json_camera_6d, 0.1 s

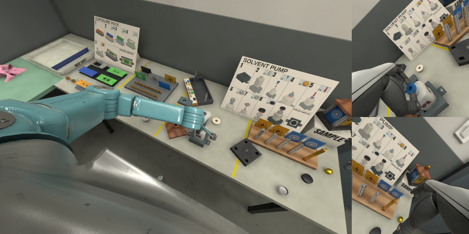R 603 127 494, 0 59 81, 63 -63 46, 96, tips 15 -12 123, 21 106 124, 4 106 125. L 120 48 668, 2 58 81, -49 71 -50, 14, tips 18 -27 107, 18 -66 108, 6 -45 63. Base. Camera 678, 0 -59 -81
{"right": {"position": [0.603, 0.127, 0.494], "rotation": [-0.776, -0.510, 0.371, 0.631, -0.627, 0.457], "gripper": 0.096, "thumb": [0.015, -0.012, 0.123], "index": [0.021, 0.106, 0.124], "middle": [0.004, 0.106, 0.125]}, "left": {"position": [0.120, 0.048, 0.668], "rotation": [0.871, 0.390, -0.298, -0.491, 0.712, -0.502], "gripper": 0.014, "thumb": [0.018, -0.027, 0.107], "index": [0.018, -0.066, 0.108], "middle": [0.006, -0.045, 0.063]}, "base": [0.000, 0.000, 0.000]}

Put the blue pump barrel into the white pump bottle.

{"right": {"position": [0.603, 0.127, 0.494], "rotation": [-0.776, -0.510, 0.371, 0.631, -0.627, 0.457], "gripper": 0.096, "thumb": [0.015, -0.012, 0.123], "index": [0.021, 0.106, 0.124], "middle": [0.004, 0.106, 0.125]}, "left": {"position": [0.120, 0.048, 0.668], "rotation": [0.871, 0.390, -0.298, -0.491, 0.713, -0.501], "gripper": 0.017, "thumb": [0.017, -0.024, 0.107], "index": [0.017, -0.069, 0.108], "middle": [0.006, -0.044, 0.063]}, "base": [0.000, 0.000, 0.000]}
